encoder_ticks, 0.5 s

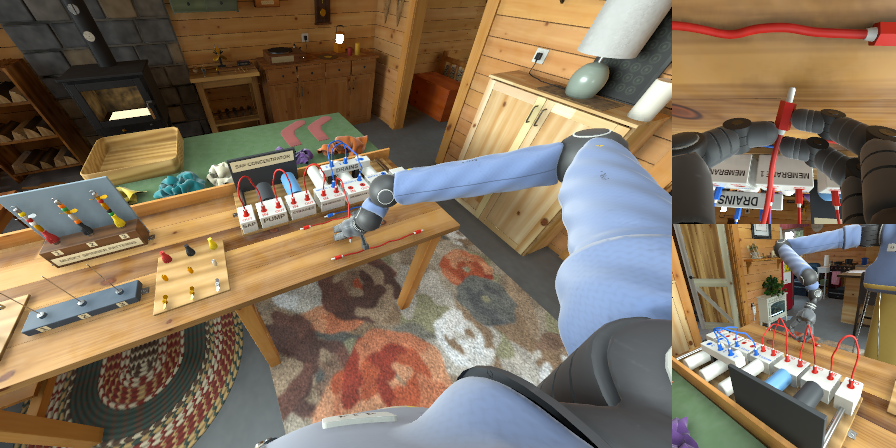R joints 81 53 -106 119 -50 -46 51, 741 -248 44, 58 0 -82, -2 100 -1, 6, tips 0 -17 158, 15 15 161, -15 6 160. Torso joints 757. Base. Head -16 46. Camera 118 -12 762, 67 -20 -71, -28 -96 0
2964,2652,840,3405,1480,1522,2628,6,0,-17,158,15,15,161,-15,6,160,757,0,0,2048,1866,2570

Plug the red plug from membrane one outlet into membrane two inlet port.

2928,2763,834,3345,1928,1633,2137,0,0,-14,157,15,12,159,-15,4,158,758,0,0,2049,1866,2570
